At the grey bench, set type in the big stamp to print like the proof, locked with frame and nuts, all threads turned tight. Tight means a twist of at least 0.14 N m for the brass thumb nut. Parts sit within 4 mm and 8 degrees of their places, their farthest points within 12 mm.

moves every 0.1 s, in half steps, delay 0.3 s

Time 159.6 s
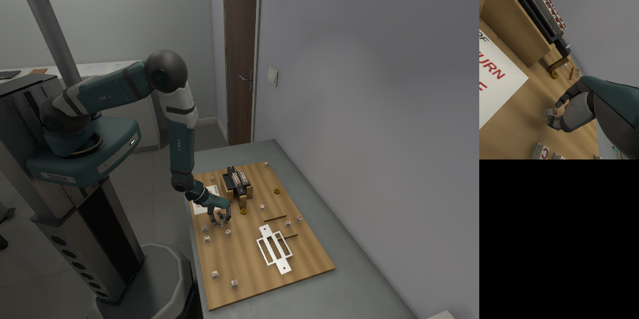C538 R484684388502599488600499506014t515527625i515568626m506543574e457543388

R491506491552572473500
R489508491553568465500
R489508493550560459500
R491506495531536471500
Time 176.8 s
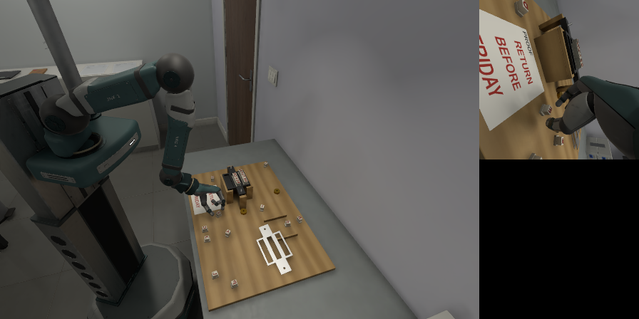C538 R479680399524591467588494548018t515524624i516570625m506543574e458545400

R501496488529540513500
R499498490521530508500
R499498492515522505500
R499498494510516503500
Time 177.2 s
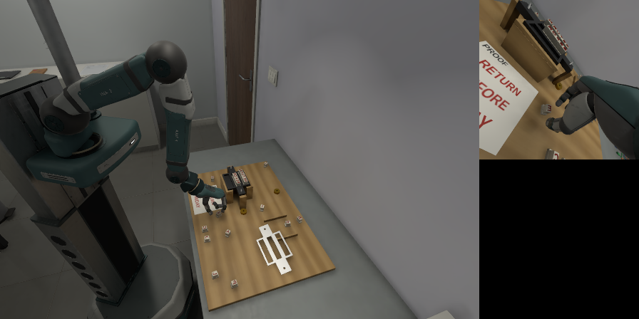C538 R479680397505599485598498519018t515524624i516570625m506543574e456540396

R500500496508512501500
R500500498506510501500
hold
hold
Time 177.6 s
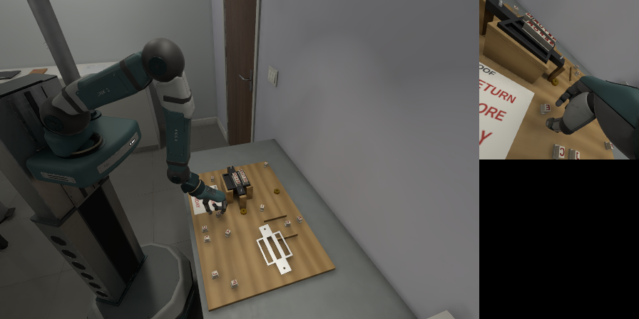C538 R479679397500600495600500503018t515524624i516570625m506543574e455538394

hold
R499498508486478497500t500502500i500499500
R498494518474456496500m500500499
R496494522467450495500t500501500m499500500
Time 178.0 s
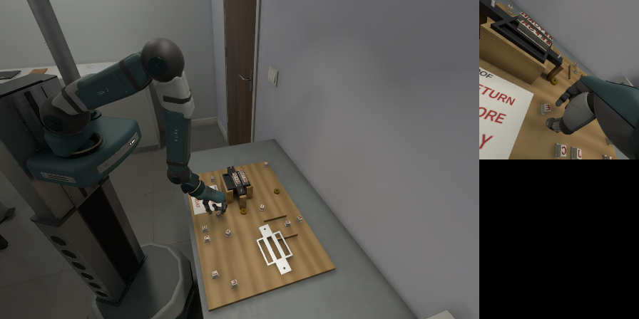C538 R479679396500600497600500500018t515524624i516570625m506543574e455538394

R494498523469452493500t500501500m500500499
R494500519475460490500t500501500m500500501
R497502514479470492500i500499500m500500499
R503506506487484495500t500501500m500500498
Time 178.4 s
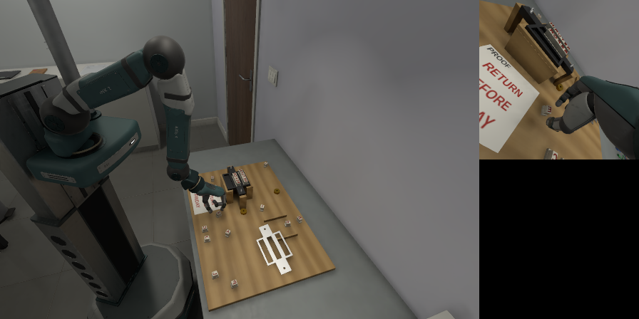C538 R478678400508597478595500533016t516526624i516569625m506543574e455538399

R508510499
R508508497t500501500m500500501
Rm500500501
Rm500501500
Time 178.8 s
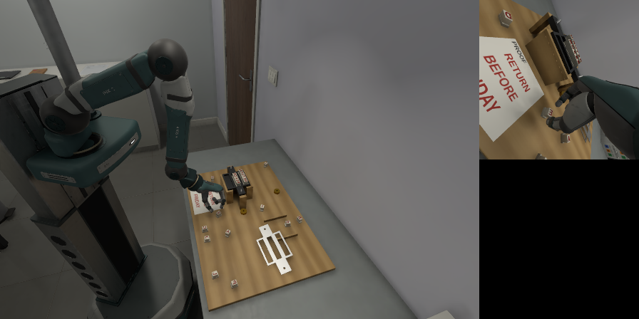C538 R479679401515594470589500546015t516527624i516568625m506543572e456541401

Rt500501500i500499500m500500501
R500502500498498498500m500500499
R500510500487486493500
R500518500477472486500t499499500i499499500m500500501
R498520502470466481500
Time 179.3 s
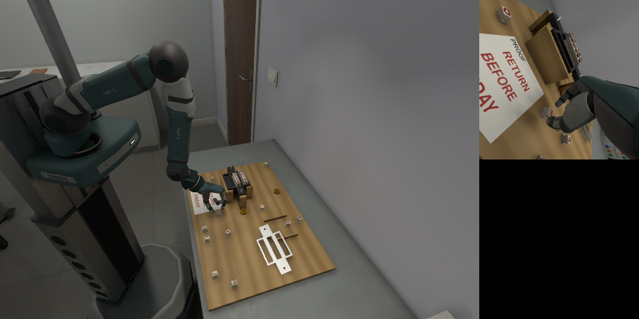C538 R480680401515594470589500546014t516527624i516568625m506544573e457541401

R498520502472468479500t499504500i499495500
R498512500483480486500t500510500i501489500
Rt500502500i500499500
R500500500t500503500i500496500
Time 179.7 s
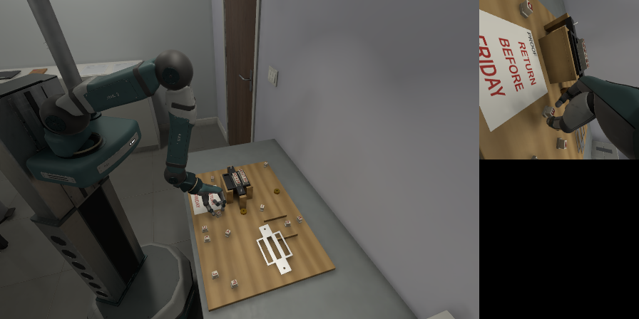C538 R480683400532586459578500562014t515527624i515567625m506543574e460550402

Ri500497499
R500500500500500500500m500500499
R500500500502504502500t500502499m500500498
R502500498519520512500
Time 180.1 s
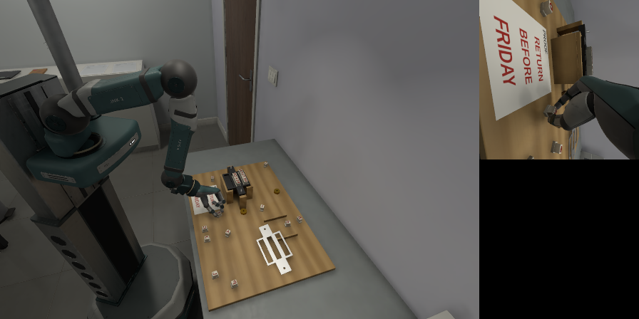C538 R480684400538582457575500567006t515532625i515562626m506544574e460552403

R506500497536538521500m500500498
R506498497544550522500
R504498498544554518500
R504498496545556512500
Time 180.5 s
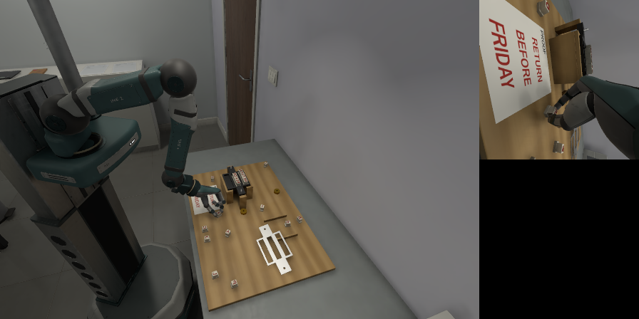C538 R480684400529587461581499559006t515532624i515561625m506544572e459549401

R504500496545556506500i500499500
R502500496544556502500t500501500
R499500494540552498500t500499500i500501500
Rt500496500i500503500
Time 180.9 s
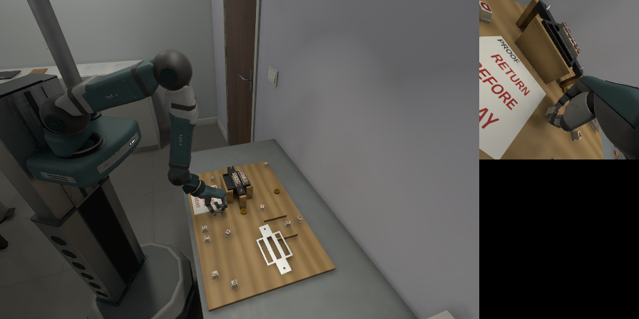C538 R480684401509598482596496527006t515532624i515561625m506544572e458545399

R500496500502504498500t501501500i501498500m500500503
R500496502496494500500t501503500i500497500m500500501
hold
Rm500500499
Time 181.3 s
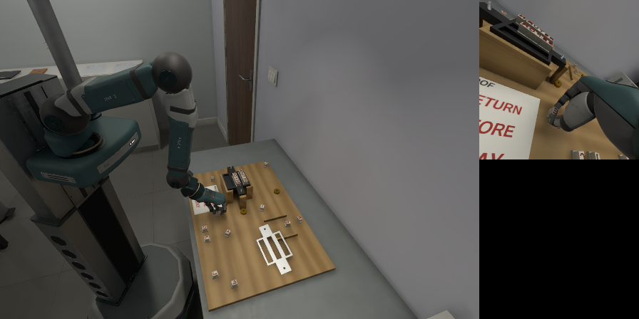C538 R480684401507600505599493493008t514530624i516562625m506544572e459546396

R500492502i500497499m500500499
R506456520500494500500m500500499
R514414541500490500500
R517396555500486500500m500500499
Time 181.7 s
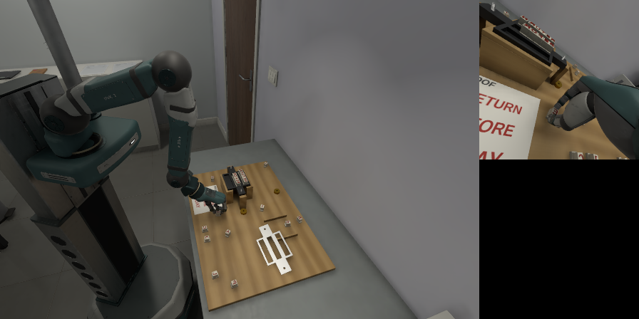C538 R480684401507600504600493495006t515532625i515561626m506544573e458545397

R520400566500484500500
R528426584502480500500
R534450601502478500500
R535472611502476500500
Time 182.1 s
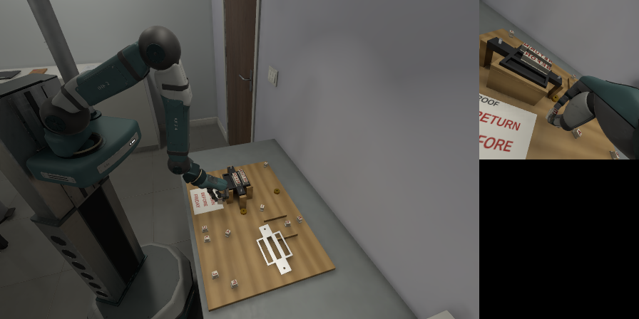C538 R483666410507600504600493503006t515531625i516560626m506544572e447525403

R534484609502478500500
R529496598502482502500
R523508578502486502500
R512520547500492500500
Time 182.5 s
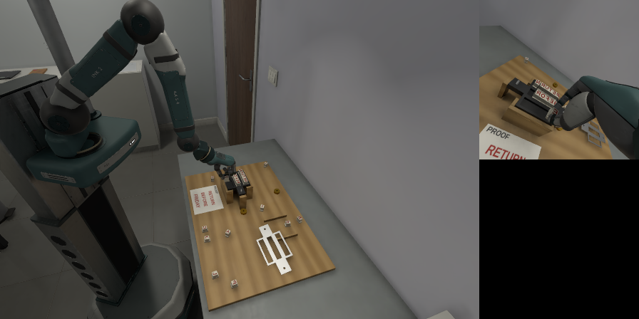C538 R490657430506600506598493519006t515531625i516560626m506544571e441520414

R504528518
R500524504
R500516500502500498500
R498508500
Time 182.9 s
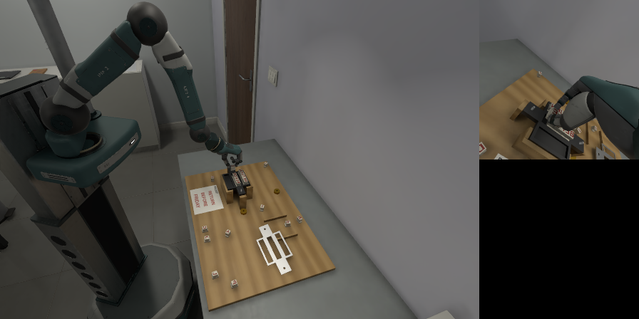C538 R494658443504600507596494527006t515531625i516560626m506544571e442523419

hold
hold
R500500500
hold
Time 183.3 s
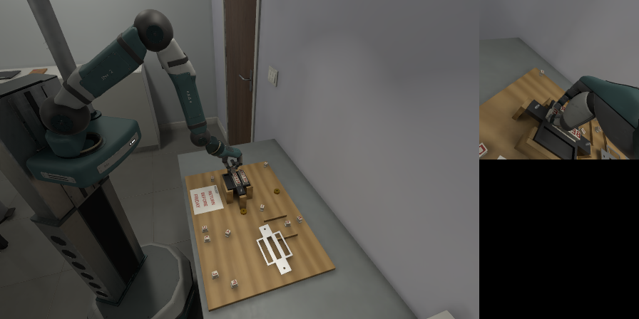C538 R494662444506600507596493528006t515531625i516560626m506544571e444527421

R503502494496498502500
R507502485494498505500
R505504487
R502506496
R502510500
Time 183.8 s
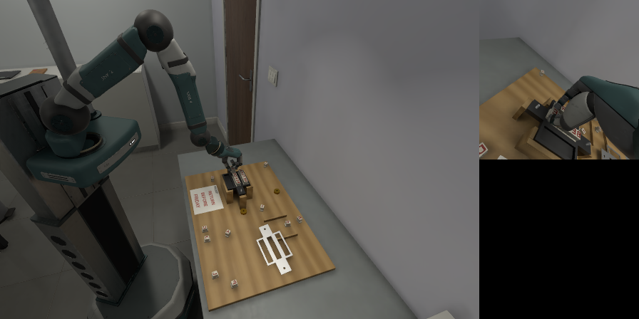C538 R495662443505600507596494528006t515531625i516560626m506544571e444527420

R502514500
R500510498
hold
hold
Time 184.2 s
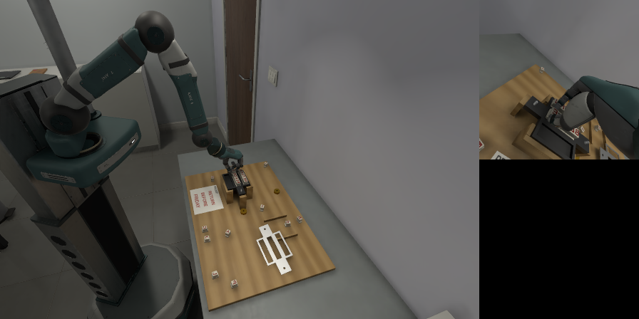C538 R495664442504600505596495528006t515531625i516560626m506544571e446528420

hold
R500500500
Rt499502500i500499500
R498500500500498500500t500501500
Rt500499500i500501500
R498500500500500500500t501497500i500502500
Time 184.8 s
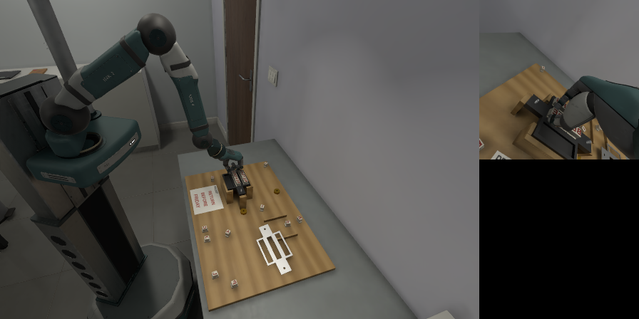C538 R495665442504600505596495528006t515531625i516560626m506544571e446529420

hold
Rt500498500
Rt500501500i500502500m500500501
Rm500500502
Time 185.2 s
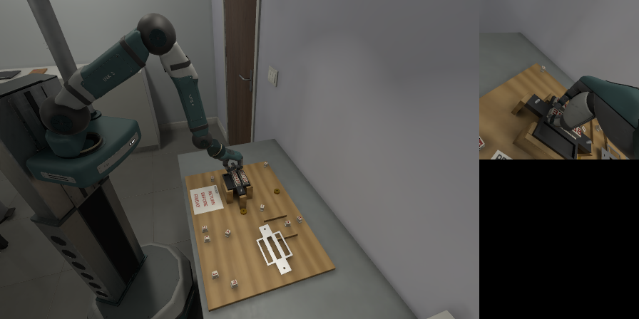C538 R495665442504600505596495529008t515529625i516561626m506544571e446529420

hold
R500494500m500500502
R500482500
R513470485498502500500t500497500i500504500
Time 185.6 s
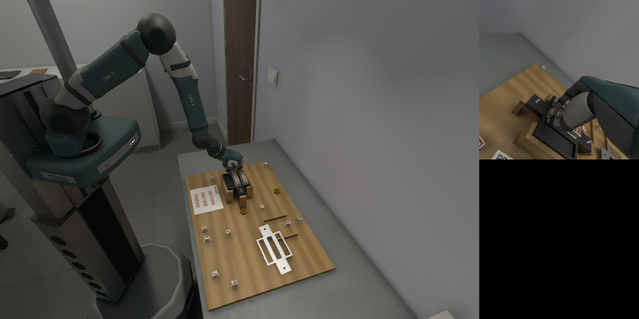C538 R495665442504600505596495529009t515529625i516563626m507544573e446529420

R548466451494506501500
R581474422490510499500
R592494409490510499500
R594514405490510499500
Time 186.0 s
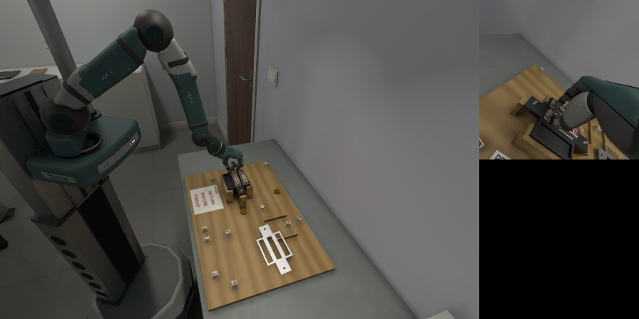C538 R497661440504600504596496528011t515529625i516565626m507544574e444525417

R592532407490508501500
R590544409490506501500
R588550407490506499500
R586550410490504499500
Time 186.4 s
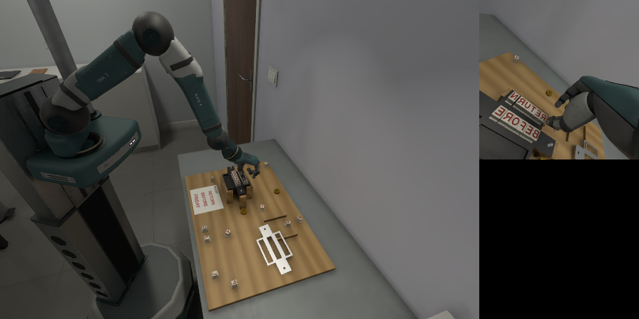C538 R516661421504600496598497521014t515527625i516567626m507544574e451531406

R582550412490502499500
R577546420490502499500
R566538432492502499500
R547530449
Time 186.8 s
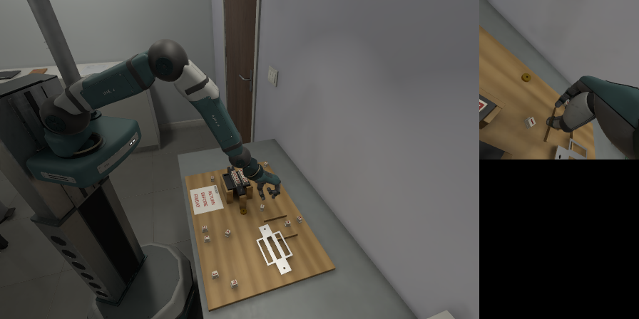C538 R535671402502599489598500517014t515527625i516567626m507544574e459546397

R529522471
R515514487
R506506495500500498500
hold
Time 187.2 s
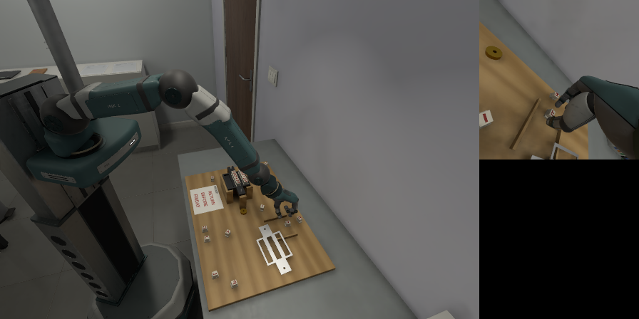C538 R547678390502599484599501516014t515527625i516567626m507544574e462559392

R500500500500500500500
hold
hold
R500508500
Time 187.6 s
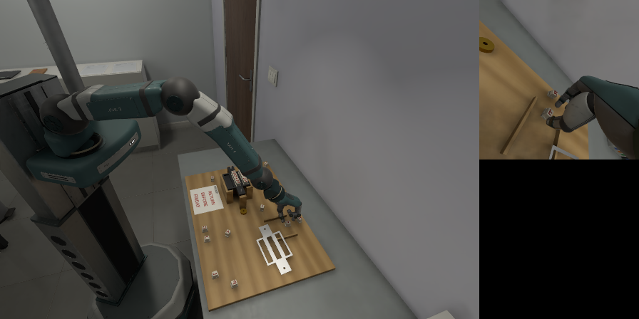C538 R548680389503599484599500516014t515527625i516567626m507544574e462560392

R502516500
R502518500
R504516500t500508500i500494500
R502510500
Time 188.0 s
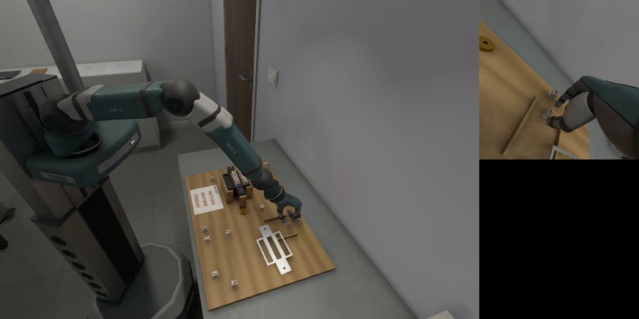C538 R549681389502599484599500516014t515527625i516567626m507544574e463562392

Ri500494500
Rt500505499i500494499
R500500500498498498500t500503499i500497499m500500499
R498502502484478496500m500500498
